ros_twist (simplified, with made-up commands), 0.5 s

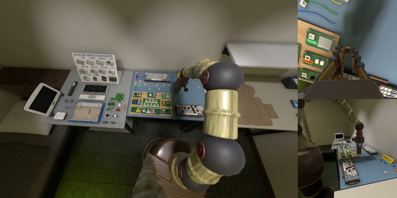R 596 210 82, 0 1 -100, 74 -68 -1, 14. Base. Camera 35 224 919, 40 20 -90, 46 -89 0

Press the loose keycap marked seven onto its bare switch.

twist: {linear: {x: -0.063, y: -0.234, z: 0.000}, angular: {x: -0.01, y: 0.00, z: -0.46}}
gripper: {position: 0.010}
cmd_vel: {linear: {x: 0.000, y: 0.000}, angular: {z: 0.000}}
